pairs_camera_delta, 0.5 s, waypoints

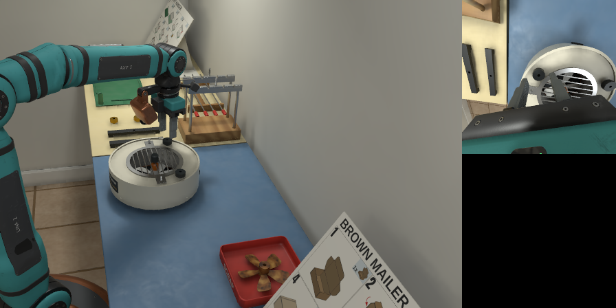R -191 -71 1408, -8 84 53, 66 44 -61, 43. Camera 837, 8 -84 -53

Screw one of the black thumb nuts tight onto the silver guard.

position x=-3 y=+24 z=+15
